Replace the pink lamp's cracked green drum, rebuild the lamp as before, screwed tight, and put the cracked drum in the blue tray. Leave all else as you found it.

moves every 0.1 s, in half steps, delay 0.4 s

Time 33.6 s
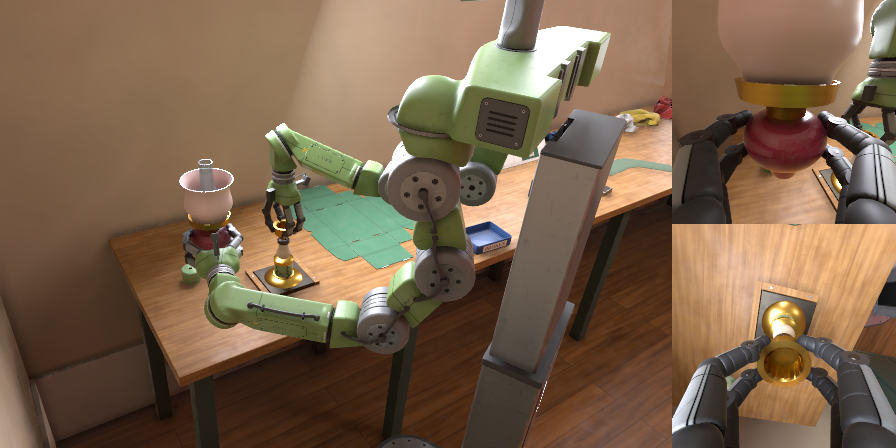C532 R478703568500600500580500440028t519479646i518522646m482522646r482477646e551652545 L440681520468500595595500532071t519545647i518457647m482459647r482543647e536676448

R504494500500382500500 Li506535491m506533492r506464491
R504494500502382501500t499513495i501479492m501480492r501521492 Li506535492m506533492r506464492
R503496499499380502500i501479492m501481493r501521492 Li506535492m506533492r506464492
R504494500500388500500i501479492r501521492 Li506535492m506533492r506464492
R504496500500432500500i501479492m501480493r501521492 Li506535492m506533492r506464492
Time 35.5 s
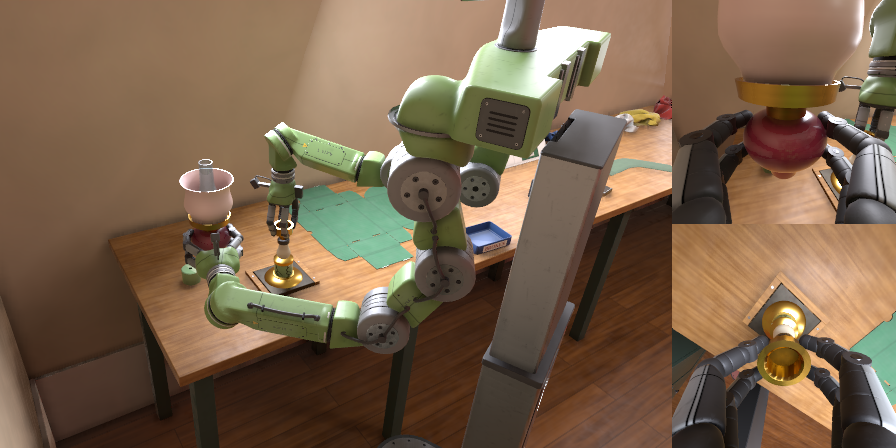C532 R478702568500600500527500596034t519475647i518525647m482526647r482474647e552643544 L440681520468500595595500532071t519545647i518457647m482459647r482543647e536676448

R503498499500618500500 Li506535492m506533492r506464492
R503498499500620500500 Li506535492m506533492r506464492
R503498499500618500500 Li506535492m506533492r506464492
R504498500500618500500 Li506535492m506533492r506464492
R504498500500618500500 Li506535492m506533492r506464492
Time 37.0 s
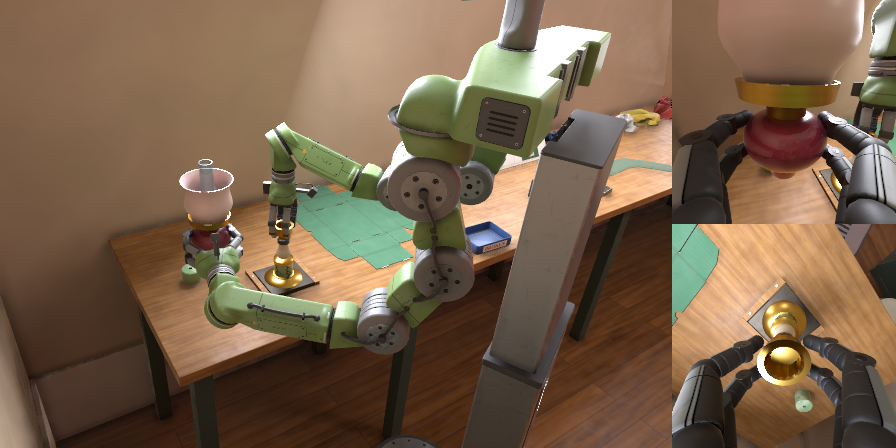C532 R478703568500600500474500404043t519470647i518529647m482530647r482470647e550655545 L440681520468500595595500532071t519545647i518457647m482459647r482543647e536676448

R503498499500618500500 Li507535492m507533492r507464492
R503498499500618500500 Li507535492m507533492r507464492
R504498502500610500500 Li507535492m507533492r507464492
R504498500500570500500 Li507535492m507533492r507464492
Li507535492m507533492r507464492
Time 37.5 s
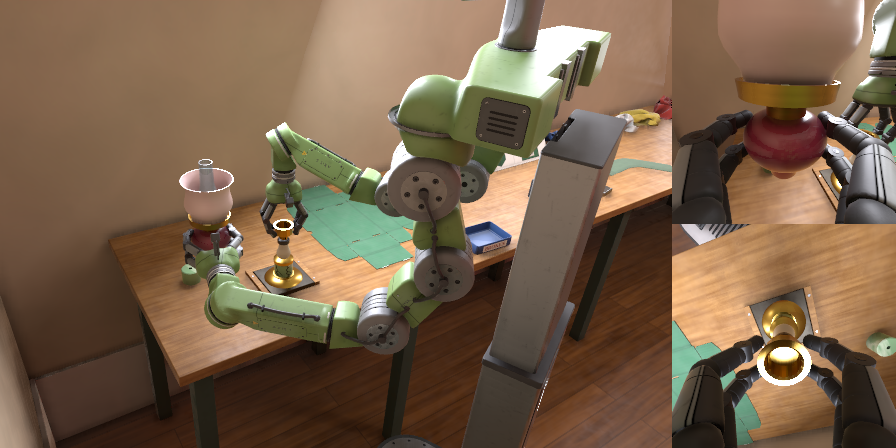C532 R478703568500600500402500482043t519470647i518529647m482529647r482470647e550659545 L440681520468500595595500532071t519545647i518457647m482459647r482543647e536676448

Li507535492m507533492r507464492
Li507535492m507533492r507464492
Rt500503500i500497500m500497500r500503500 Li507535492m507533492r507464492
Rt500505500i500495500m500495500r500505500 Li507535492m507533492r507464492
Rt500505500i500495500m500495500r500505500 Li507535492m507533492r507464492
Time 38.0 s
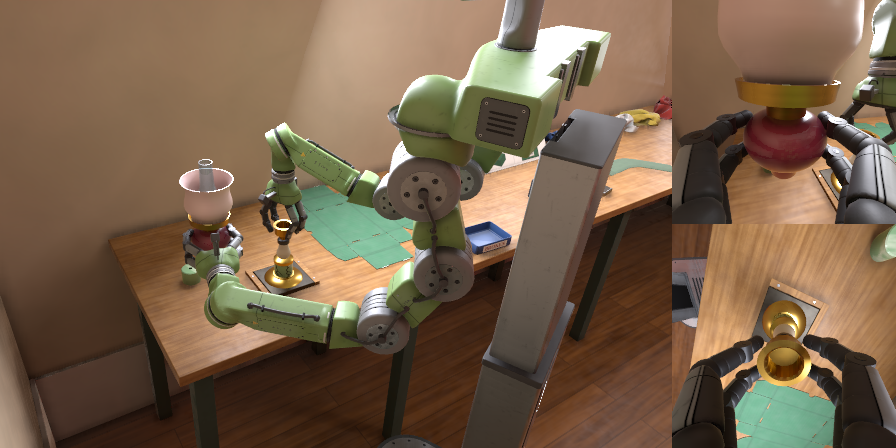C532 R478703568501600500416500554043t519470647i518529647m482530647r482470647e549661545 L440681520468500595595500532071t519545647i518457647m482459647r482543647e536676448

R503498499499498502500t500505500i500495500m500495500r500505500 Li507535492m507533492r507464492
R503498499499496502500t500503499i500495499m500495499r500506499 Li507535492m507533492r507464492
R504498500500486500500t500512496i500482494m500482494r500519494 Li507535492m507533492r507464492
R504498500500470500500t500520492i500471488m500471488r500530487 Li507535492m507533492r507464492
R503496499500436500500t499520491i500470486m500470486r500530486 Li507535492m507533492r507464492
R503496499500400500500t499518493i500472488m500473488r500528488 Li507535492m507533492r507464492
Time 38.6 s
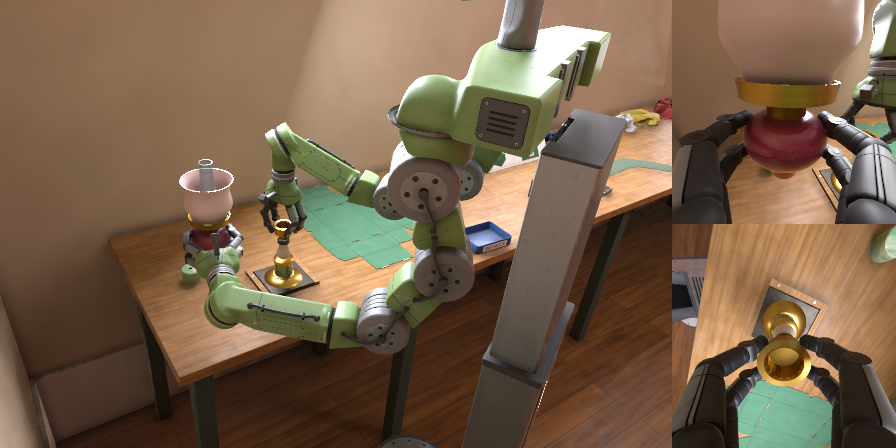C532 R478703568500600500415500553033t519476647i518525647m482525647r482475647e549661545 L440681520468500595595500532071t519545647i518457647m482459647r482543647e536676448

R503496499500384500500t499516494i500474489m500474489r500526489 Li507535492m507533492r507464492
R503494499500382500500i500475490m500475490 Li507535492m507533492r507464492
R503494499500382500500r500525490 Li507535492m507533492r507464492
R503496499499380502500m500476490 Li507535492m507533492r507464492
R504496500499382502500 Li507535492m507533492r507464492
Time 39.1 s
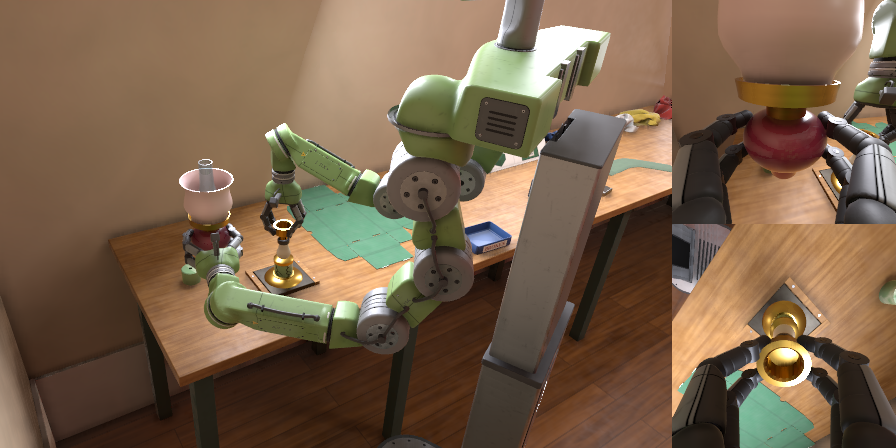C532 R478703568500600500400500509027t519479645i518522646m482522646r482478646e549660545 L440681520468500595595500532071t519545647i518457647m482459647r482543647e536676448

R503494499500382500500 Li507535492m507533492r507464492
R503494499502380501500t499515494i500476490r500524490 Li507535492m507533492r507464492
R503496499502380501500 Li507535492m507533492r507464492
R503494499500382500500 Li507535492m507533492r507464492
R504494500500382500500 Li507535492m507533492r507464492
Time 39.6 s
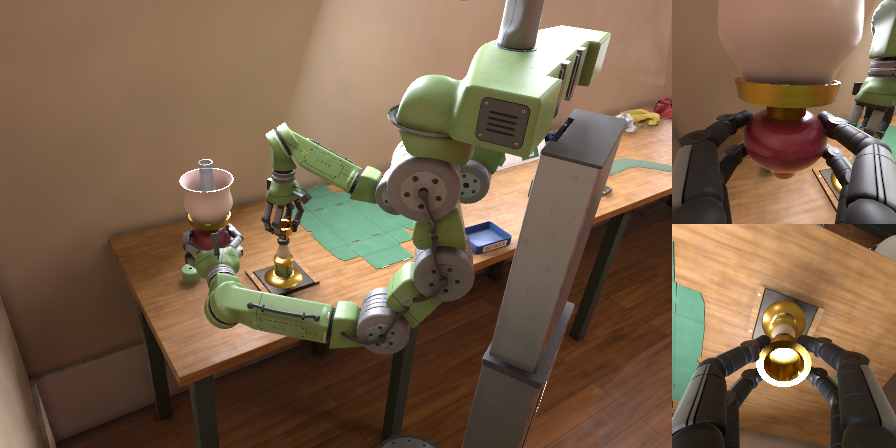C532 R478703568500600499449500414028t519479646i518522646m482522646r482478646e550657545 L440681520468500595595500532071t519545647i518457647m482459647r482543647e536676448

R503496499500382500500 Li507535492m507533492r507464492
R503496499500382500500 Li507535492m507533492r507464492
R504494500499380502500 Li507535492m507533492r507464492
R503494499499380502500 Li507535492m507533492r507464492
R503496499500382500500 Li507535492m507533492r507464492
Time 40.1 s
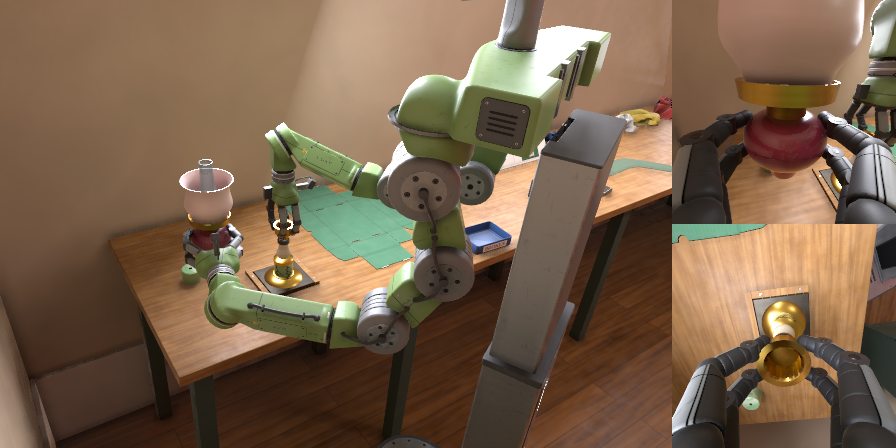C532 R478703568500600500556500417028t519478645i518522646m482522646r482478646e551653545 L440681520468500595595500532071t519545647i518457647m482459647r482543647e536676448

R503494499500382500500 Li507535492m507533492r507464492
R503494499500382500500 Li507535491m507533492r507464491
R503494499499382502500 Li507535491m507533492r507464491
R503494499499380502500 Li507535492m507533492r507464492
R503494499502388501500 Li507535492m507533492r507464492
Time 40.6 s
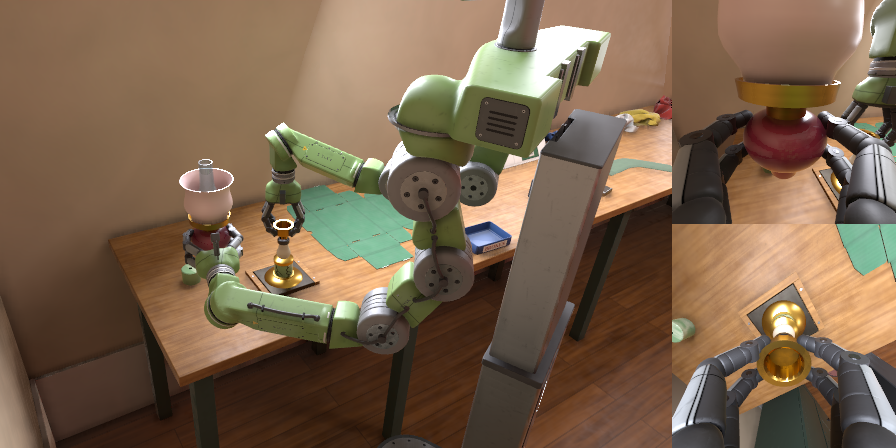C532 R478703568500600500599500514028t519478645i518522646m482522646r482478646e551649545 L440681520468500595595500532071t519545647i518457647m482459647r482543647e536676448

R503496499502432501500 Li507535492m507533492r507464492
R503496499500476500500 Li507535492m507533492r507464492
Li507535492m508533492r507464492
Li507535492m508533492r507464492
Rt499512496i501481493m501481493r501519493 Li508535492m508533492r508464492
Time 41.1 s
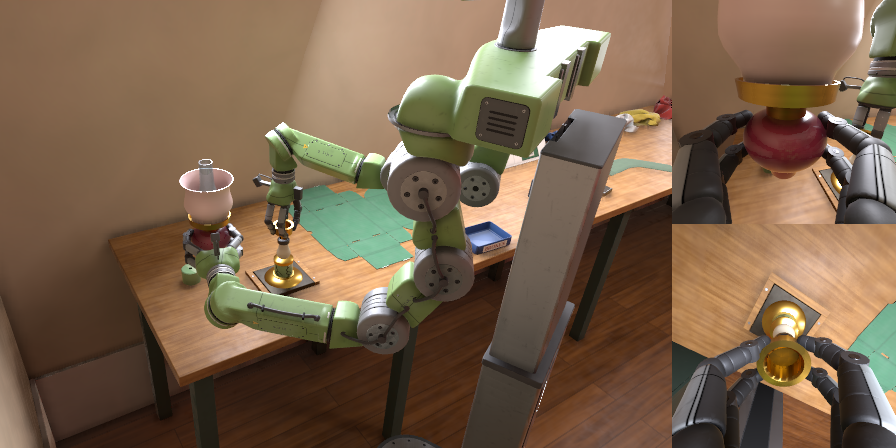C532 R478703568500600500532500595028t519478645i518522646m482522646r482478646e552644544 L440681520468500595595500532071t519545647i518457646m482459647r482543647e536676448

Rt500504499i500493498m500493498r500507498 Li508535492m508533492r508464492
Rt500499500i500501500m500501500r500499500 Li508535492m508533492r508464492
R503496499500502500500t500499500i500501500m500501500r500499500 Li508535491m508533492r508464491
R503496499500506500500t500498500i500501500m500501500r500499500 Li508535491m508533492r508464491
R503496499500514500500t500498500i500501500m500501500r500498500 Li508535492m508533492r508464492
R504498500500530500500t500496500i500503500m500503500r500497500 Li508535492m508533492r508464492
R504498500500566500500t500498500i500503500r500497500 Li508535492m508533492r508464492
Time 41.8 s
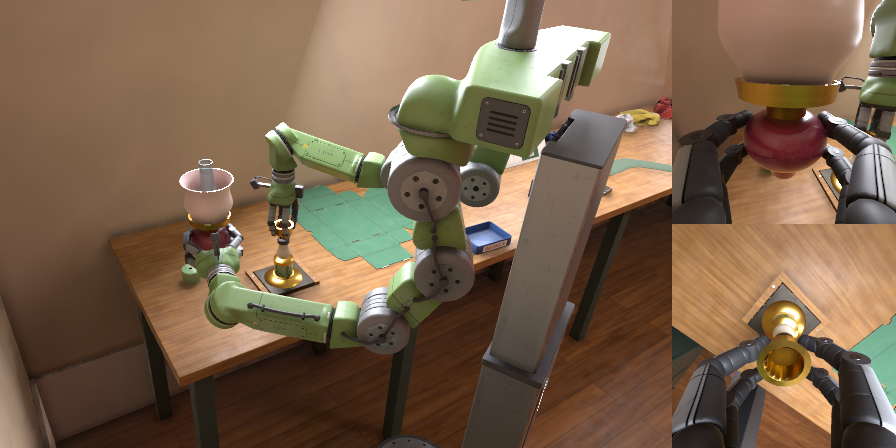C532 R478702568500600500522500597031t520477646i518524646m482524646r482476646e552644544 L440681520468500595595500532071t519545647i518457646m482459647r482543647e536676448

R504500500500600500500 Li508535492m508533492r508464492
R503498499500614500500t499499500m500501500r500498500 Li508535492m508533492r508464492
R503498499500618500500t499498500i500501500m500501500 Li508535491m508533492r508464491
R503498499500618500500i500501500m500501500 Li508535491m508533492r508464491
R504500500500618500500m500501500r500499500 Li508535492m508533492r508464492
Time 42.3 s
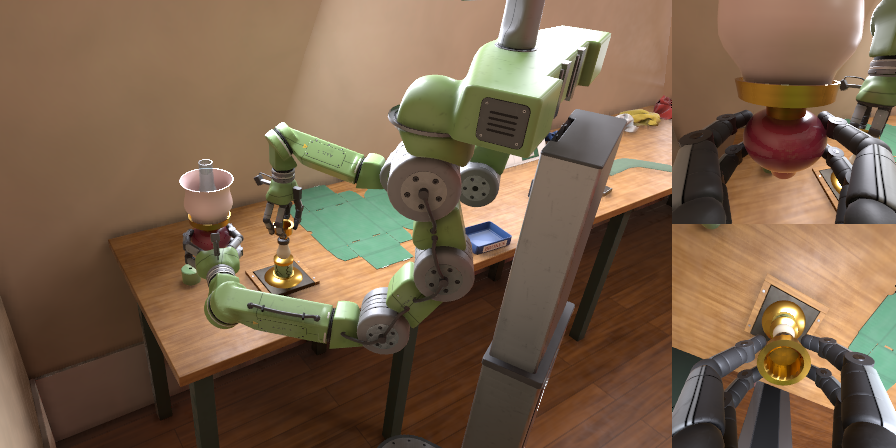C532 R478702568500600500557500582038t520473646i518527646m482527646r482473646e552645544 L440681520468500595595500532071t519545647i518457646m482459647r482543647e536676448

R504498500502618501500i500501500m500501500 Li508535492m508533492r508464492
R503498499500618500500 Li508535492m508533492r508464492
R503498499500620500500 Li508535492m508533492r508464492
R504498500500620500500 Li508535491m508533492r508464491
R504498500500618500500 Li508535491m508533492r508464491
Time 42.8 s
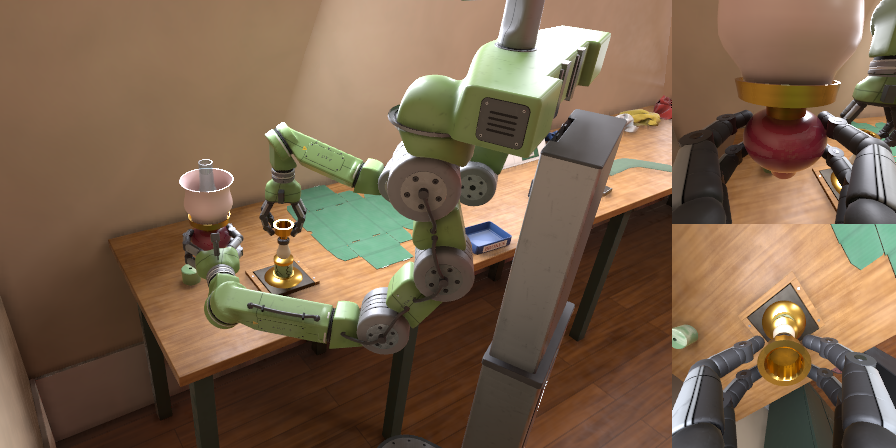C532 R478702568500600500599500485042t519471646i518529646m482529646r482471646e551650545 L440681520468500595595500532071t519545647i518457646m482459647r482543647e536676448

R503498499500618500500 Li508535492m508533492r508464492
R503498499500618500500 Li508535492m508533492r508464492
R503498499500618500500 Li508535492m508533492r508464492
R504498500500618500500 Li508535491m508533492r508464491
R504498500500618500500 Li508535491m508533492r508464491
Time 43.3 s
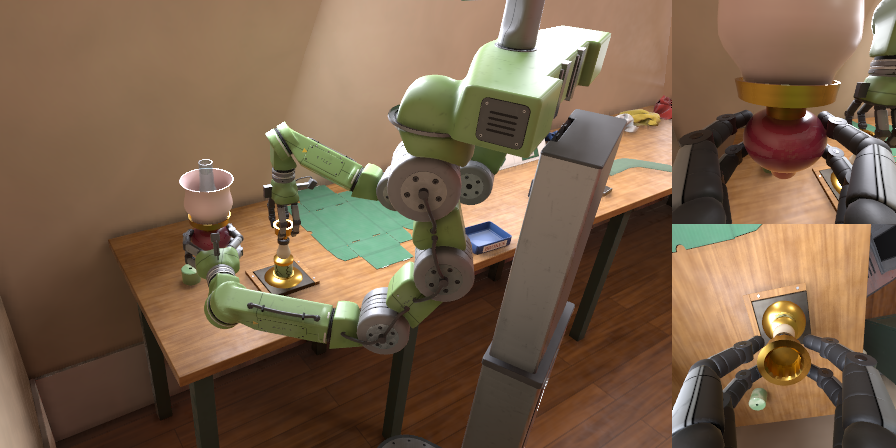C532 R478702568500600500529500404042t519471646i518529646m482529646r482471646e551655545 L440681520468500595595500532071t519545647i518457646m482459647r482543647e536676448

R503498499500618500500 Li508535492m508533492r508464492
R503500499500618500500 Li508535492m508533492r508464492
R503498499500620500500 Li508535492m508533492r508464492
R504498502500620500500 Li508535491m508533492r508464491
R504498500499618502500 Li508535491m508533492r508464491
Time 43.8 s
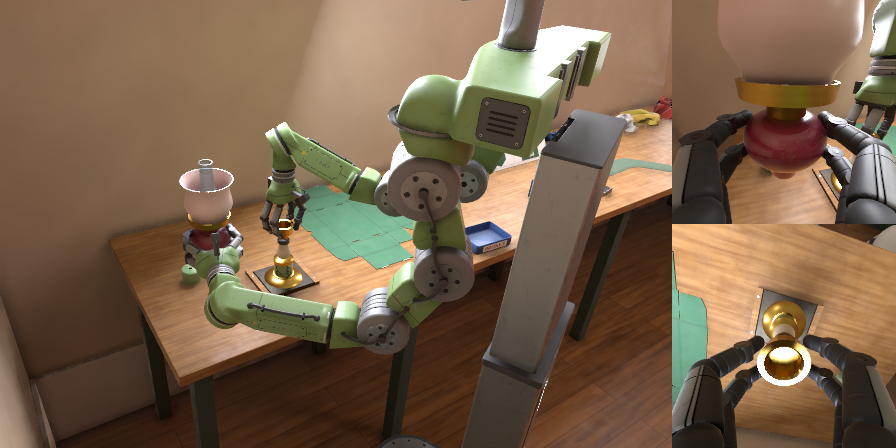C532 R478702568500600500427500432042t519471646i518529646m482529646r482471646e550659545 L440681520468500595595500532071t519545647i518457646m482459647r482543647e536676448

R504498500502610501500 Li508535492m508533492r508464492
R503498499500568500500 Li508535492m508533492r508464492
R503496499500524500500 Li508535492m508533492r508464492
Li508535491m508533492r508464491
Li508535491m508533492r508464491
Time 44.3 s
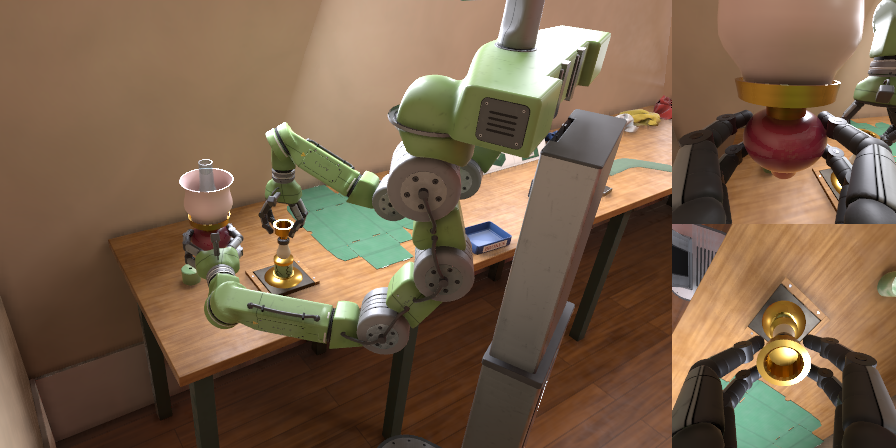C532 R478702568500600500407500536042t519471646i518529646m482529646r482471646e549662545 L440681520468500595595500532071t519545647i518457646m482459647r482543647e536676448

Rt500502500i500498500m500498500r500502500 Li508535492m508533492r508464492
Rt500504500i500496500m500496500r500505500 Li508535492m508533492r508464492
Ri500496500m500496500 Li508535492m508533492r508464492
R503498499499498502500t500504500i500496500m500496500r500505500 Li508535491m508533492r508464491
R503498499499494502500i500496500m500496500r500505500 Li508535491m508533492r508464491
R504498500500486500500t500499500i500499500m500499500r500501500 Li508535492m508533492r508464492
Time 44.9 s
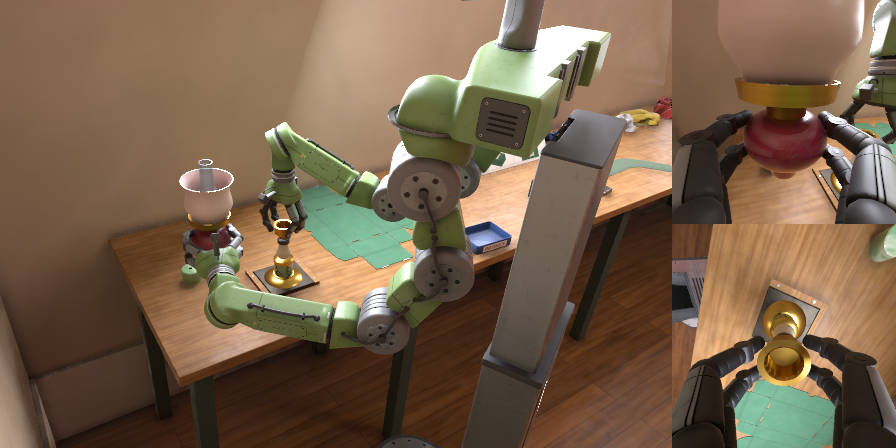C532 R478702568500600500416500554040t519472646i518528646m482528646r482471646e548663545 L440681520468500595595500532071t519545647i518457646m482459647r482543647e536676448

R504498500500470500500t500508498i500487496m500487496r500514496 Li508535492m508533492r508464492
R503498499500434500500t500517494i500475490m500475490r500525490 Li508535492m508533492r508464492
R503498499500400500500t500516495i500477491m500477491r500523491 Li508535492m508533492r508464491
R503496499500384500500t500515494i500477491m500477491r500524490e503482499 Li508535492m508533492r508464491e497502501
R503496499500382500500t499517494i500475490m500475490r500526489 Li508535492m508533492r508464492
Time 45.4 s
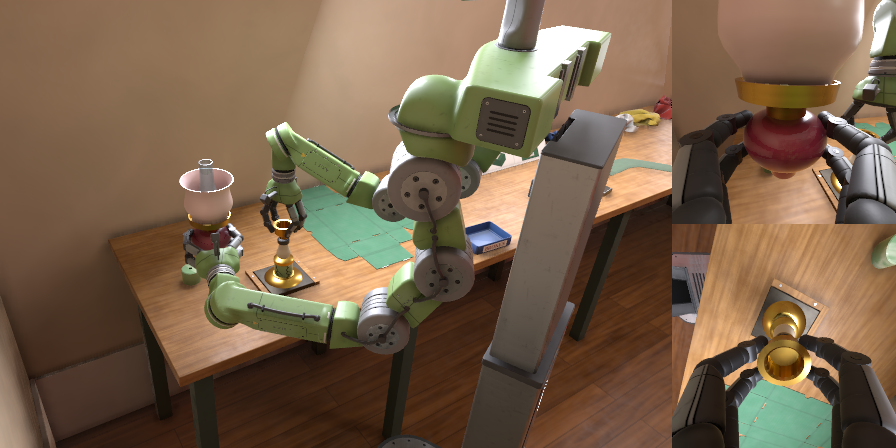C532 R478702568500600500412500547034t519475646i518525646m482525646r482476647e549663545 L440681520468500595595500532071t519545647i518457646m482459647r482543647e536676448

R503496499501382503500t499519492i500472488m500472488r500528487 Li508535492m508533492r508464492
R503496499499382502500i500471487r500529487 Li508535491m509533492r508464491
R503496499500382500500i500472488 Li508535492m509533492r508464491
R503496499500380500500 Li508535492m509533492r508464492
R503496499502380501500 Li508535492m509533492r508464492
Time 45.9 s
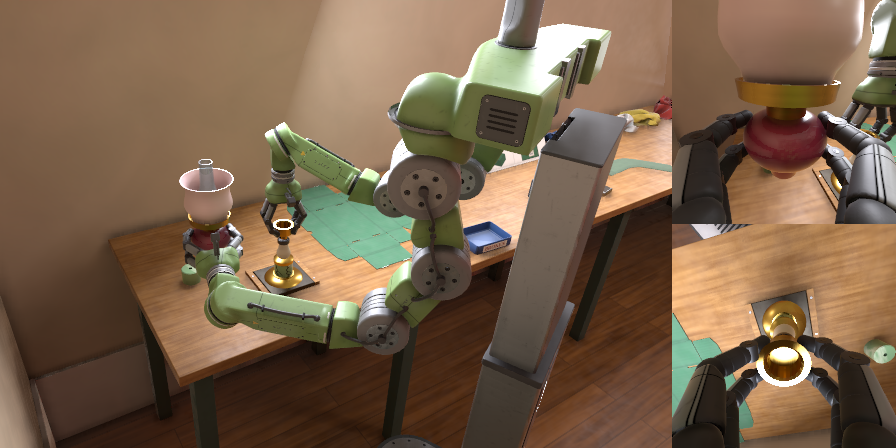C532 R478702568501600500411500454029t519478646i518522645m482522645r482478646e549660545 L440681520468500595595500532071t519545647i518457646m482459647r482543647e536677448

R504496500502382501500 Li508535491m509533492r508464491
R504496500500382500500 Li508535492m509533492r508464491
R503496499500382500500 Li508535492m509533492r508464492
R503496499499382502500 Li509535492m509533492r508464492
R504496500499380502500 Li509535492m509533492r508464491
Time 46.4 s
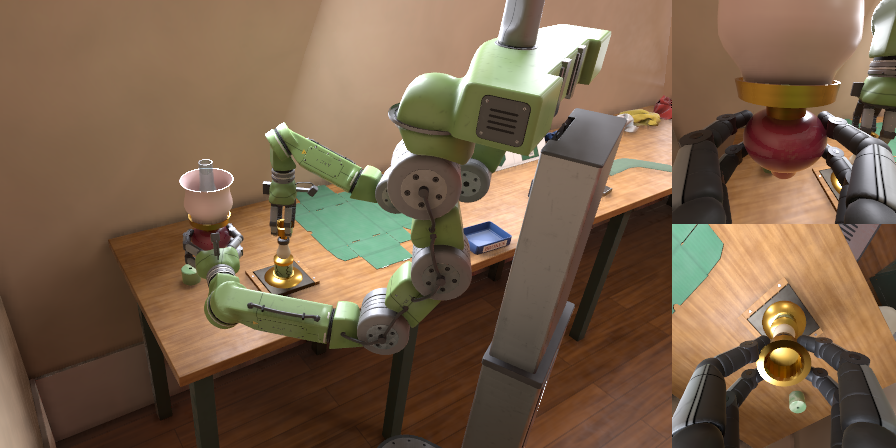C532 R478702568500600500503500400028t519478645i518522645m482522645r482478646e550657545 L440681520468500595595500532071t519545647i518457646m482459647r482543647e536677448

R503496499500380500500 Li509535492m509533492r508464491
R503496499500382500500 Li509535492m509533492r508464492
R504496500500382500500 Li509535492m509533492r509464492
R504496500499382502500 Li509535492m509533492r509464491
R503496499499380502500 Li509535492m509533492r509464491
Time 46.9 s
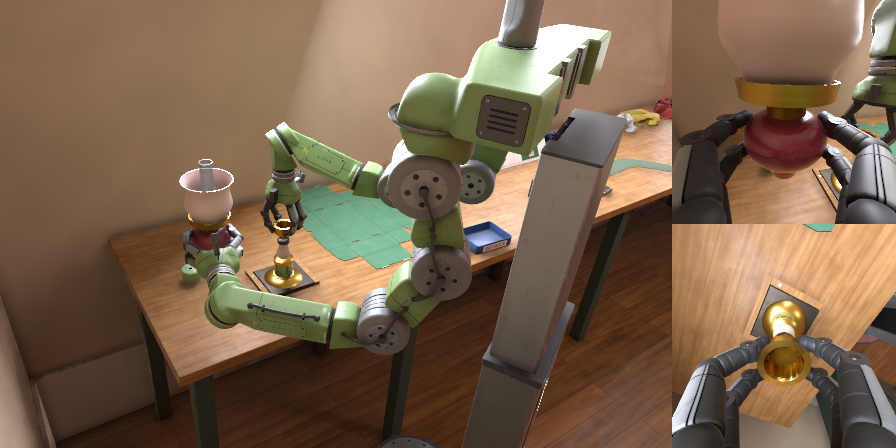C532 R478702568500600500591500459028t519478645i518522645m482522645r482478646e551653545 L440681520468500595595500532071t519545647i518457646m482459647r482543647e536677448

R503496499500380500500 Li509535492m509533492r509464491
R504496500502382501500 Li509535492m509533492r509464492
R504498500500390500500 Li509535492m509533492r509464492
R503496499500432500500e499474502 Li509535492m509533492r509464491e497502501
R503492499499476502500 Li509535492m509533492r509464491
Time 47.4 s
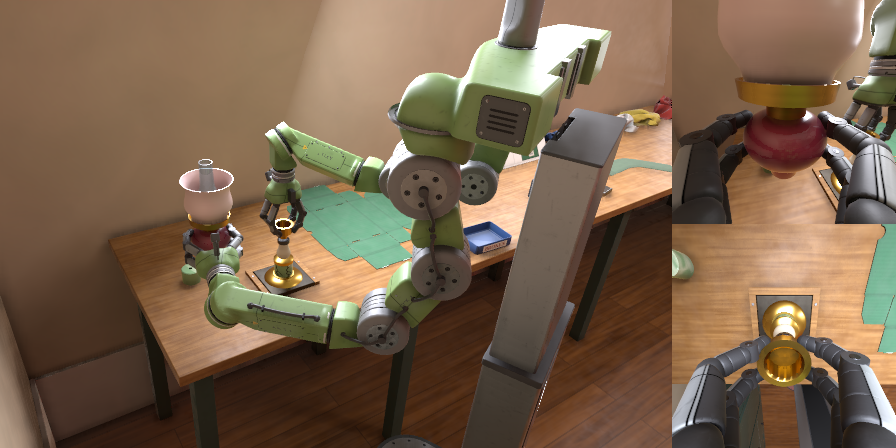C532 R478702568500600500576500565028t519478645i518522645m482522645r482478646e551648545 L440681520468500595595500532071t519545647i518457646m482459647r482543647e536677448

Rt499516494i500475490m500475490r500525490 Li509535492m509533492r509464491
R504496500t499512496i501480493m501481493r501520493 Li509535492m509533492r509464492
Li509535492m509533492r509464492
Li509535492m509533492r509464491
R503494499 Li509535492m509533492r509464491e497512501
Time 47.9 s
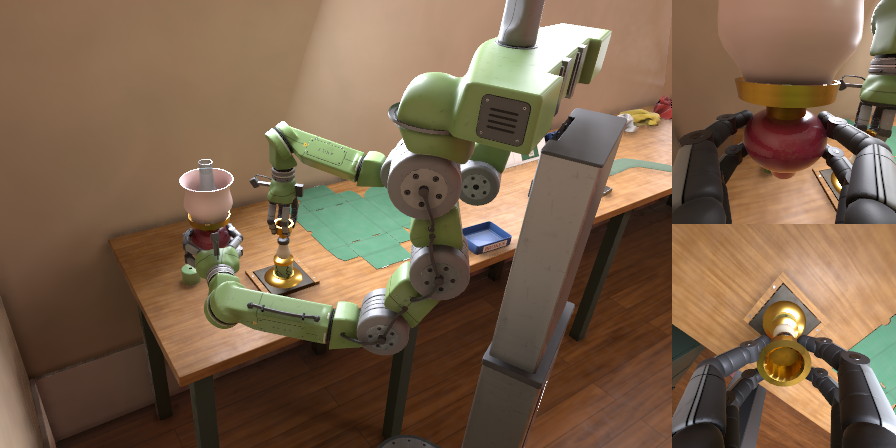C532 R478701568500600500522500598028t519478645i518522645m482522645r482478646e552643544 L440681520468500595595500532071t519545647i518457646m482459647r482543647e536677448

R503482499 Li509535492m509533492r509464491
R511470501 Li509535492m509533492r509464492
R542468511500506500500t499514495i501479492m501479493r501522492 Li509535492m509533492r509464492
R576480519500512500500i501479492m501479493r501522492 L504496500i509535492m509533492r509464491
R593506524500514500500t500516494i501476491m501476491r501525490 Li509535492m509533492r509464491
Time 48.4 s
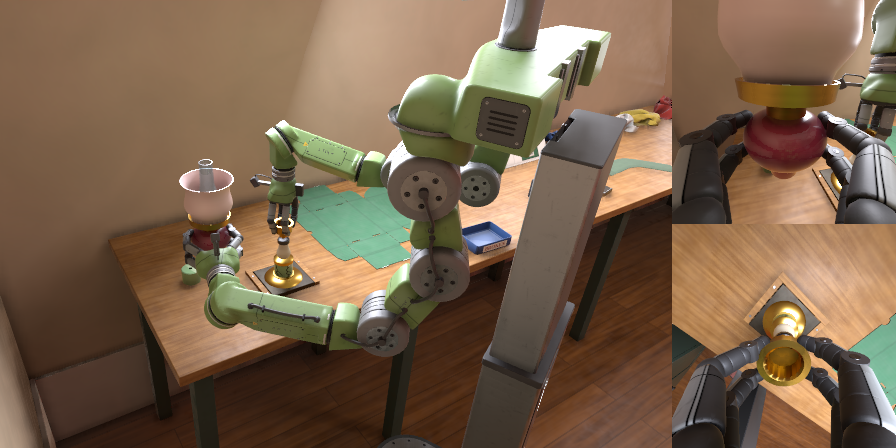C532 R478701568500600500522500598029t519477646i518522646m482522645r482478646e552644544 L440681520468500595595500532071t519545647i518457646m482459647r482543647e536678448

R593536526501514498500t500518493i501473489m501473489r501527488 Li509535492m509533492r509464491
R578566523501512498500t499519492i501472488m501472488r501528487 Li509535492m509533492r509464491
R563588517499510497500i501472488 Li509535492m509533492r509464491
R550598513498508499500m501473489r501528488 Li509535492m509533492r509464491
R540598510500508500500 Li509535492m509533492r509464491
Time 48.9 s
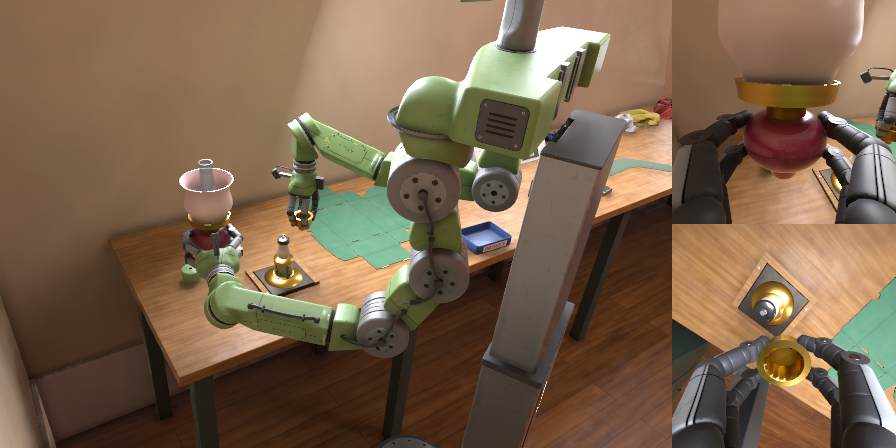C532 R494698572499600500530500595029t519478646i518522646m482522646r482478646e563645543 L440681520468500595595500532071t519545647i518457646m482459647r482543647e536678448

R535594507502506501500i501472488m501472488r501528488 Li509535492m509533492r509464491
R529588506502504501500 Li509535492m509533492r509464491
R519572503 Li509535492m509533492r509464491
R509556500500502500500 Li509535492m509533492r509464491
R503534499 Li509535492m509533492r509464491
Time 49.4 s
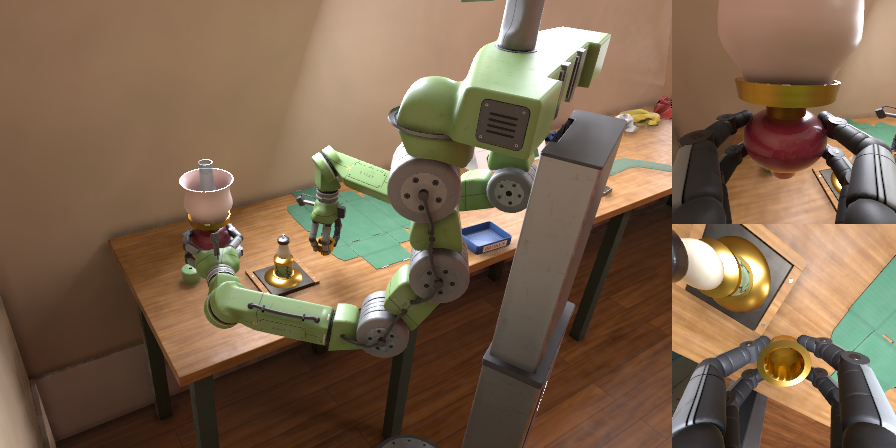C532 R508723577500600499538500592028t519478645i518522645m482522646r482478646e576657541 L440681520468500595595500532071t519545647i518457646m482459647r482543647e536678448

R500514500 Li509535492m509533492r509464491
Li509535492m509533492r509464491
R503500499 Li509535492m509533492r509464491
Li509535492m509533492r509464491
Li509535492m509533492r509464491
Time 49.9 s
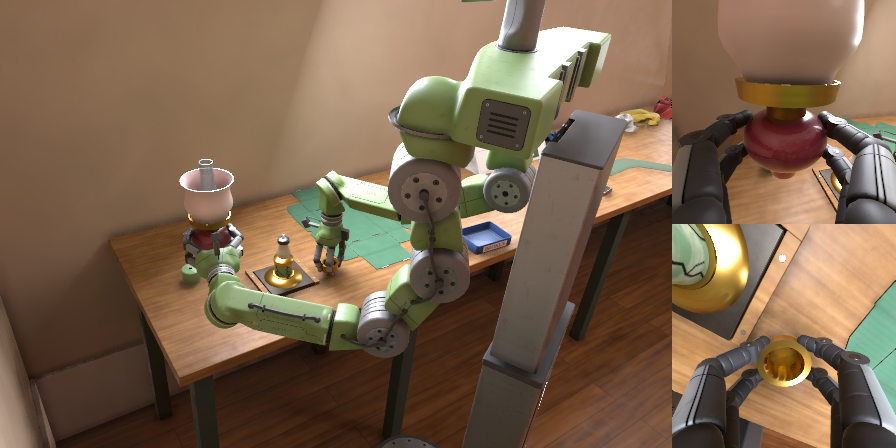C532 R511739577501600499540500592028t519478645i518522645m482522646r482478646e578664541 L440681520468500595595500532071t519545647i518457646m482459647r482543647e536678448

R503498499 Li509535492m509533492r509464491
Li509535492m509533492r509464491
R501498498 Li509535492m509533492r509464491
Li509535492m509533492r509464491
Li509535492m509533492r509464491
Li509535492m509533492r509464491
Li509535492m509533492r509464491
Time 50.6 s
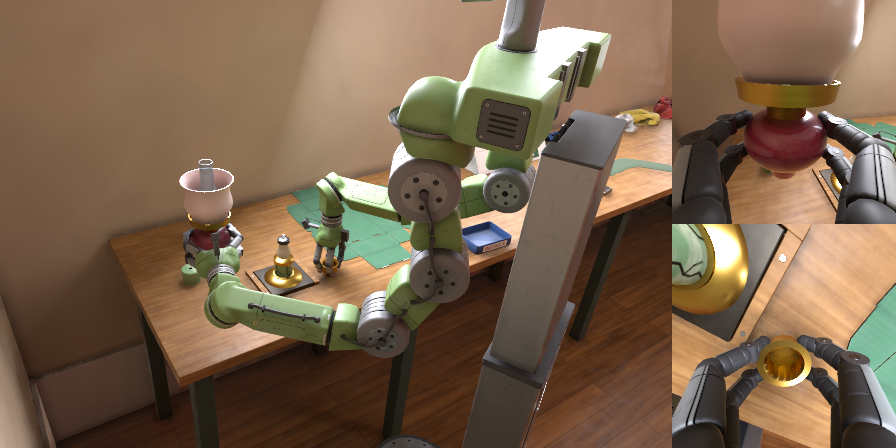C532 R511739577500600500540500592028t519478645i518522645m482522646r482478646e578664541 L440681520468500595595500532071t519545647i518457646m482459647r482543647e536678448

Li509535492m509533492r509464491
R501500498t500510497i500485495m500485495r500515495 Li509535492m509533492r509464491
Rt500501500i500499500m500499500r500501500 Li509535492m509533492r509464491
R503500499t500499500i500501500m500501500r500499500 Li509535492m509533492r509464491
Rt500499500i500501500m500501500r500499500 Li509535492m509533492r509464491
Rt500498500i500501500m500501500r500499500 Li509535492m509533492r509464491
Rt500498500i500502500m500502500r500498500 Li509535492m509533492r509464491
R503486499t499490500i500510500m500510500r500490500 Li509535492m509533492r509464491
R503462499t499488500i500513500m500512500r500486500 Li509535492m509533492r509464491
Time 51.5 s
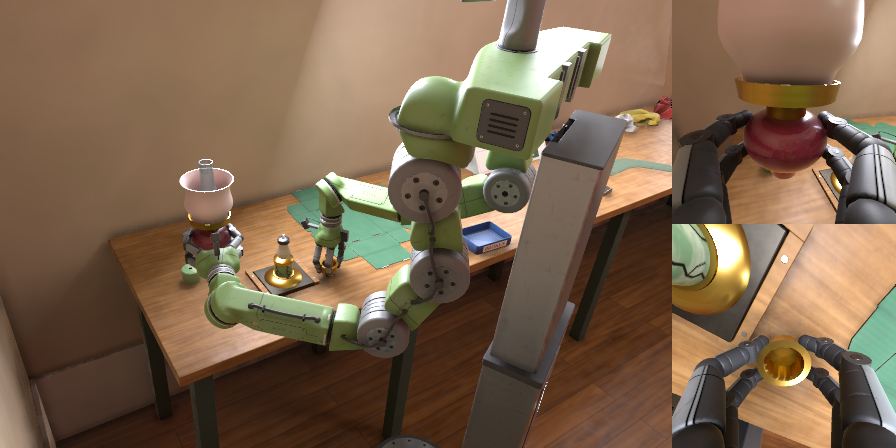C532 R510739577500600500540500592032t519476646i518524646m482524646r482476646e577664541 L440681520468500595595500532071t519545647i518457646m482459647r482543647e536678448

R498434499t500491500i500510500r500490500 Li509535492m509533492r509464491
R492410498502498501500i500504500 Li509535492m509533492r509464491
R481396492500494500500t500499501 Li509535492m509533492r509464491
R464390488498492499500i500500501 Li509535492m509533492r509464491
R448396484498490499500 Li509535492m509533492r509464491
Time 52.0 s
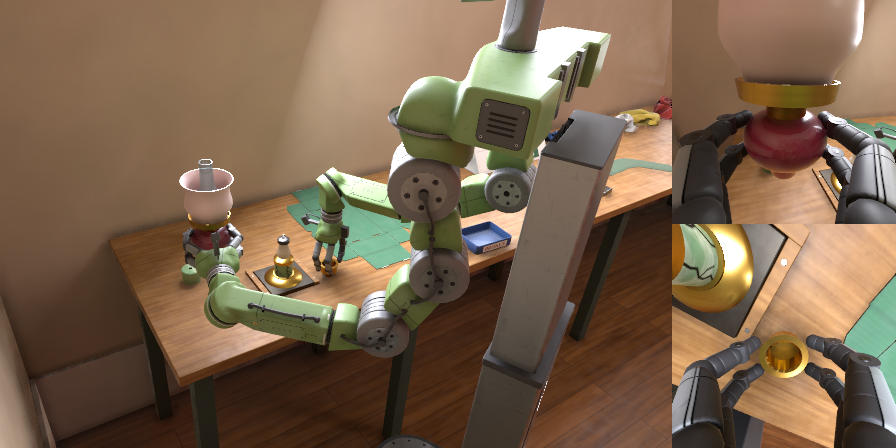C532 R510734577500600500540500592054t518465646i518535646m482534646r482465646e578663540 L440681520468500595595500532071t519545647i518457646m482459647r482543647e536678448

R433402481500488500500 Li509535492m509533492r509464491
R419424478500486500500 Li509535492m509533492r509464491
R404454472500484500500 Li509535492m509533492r509464491
R410496473500486500500 Li509535492m509533492r509464491
R436544480500490500500 Li509535492m509533492r509464491
